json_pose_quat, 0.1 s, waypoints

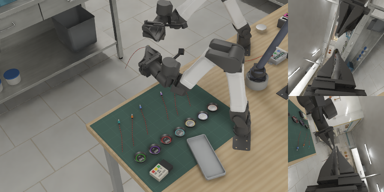R 441 59 255, 15 98 10, 4 -10 99, 4. L 474 104 243, 73 -66 19, 6 -21 -98, 7. Camera 174 1336 1187, 19 -69 -69, -98 -20 -7
{"right": {"position": [0.441, 0.059, 0.255], "rotation": [0.038, 0.069, 0.668, 0.740], "gripper": 0.004}, "left": {"position": [0.474, 0.104, 0.243], "rotation": [0.272, -0.292, 0.566, -0.721], "gripper": 0.007}}

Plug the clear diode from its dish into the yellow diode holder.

{"right": {"position": [0.448, 0.066, 0.250], "rotation": [0.038, 0.069, 0.669, 0.739], "gripper": 0.001}, "left": {"position": [0.474, 0.105, 0.243], "rotation": [0.271, -0.294, 0.566, -0.721], "gripper": 0.004}}
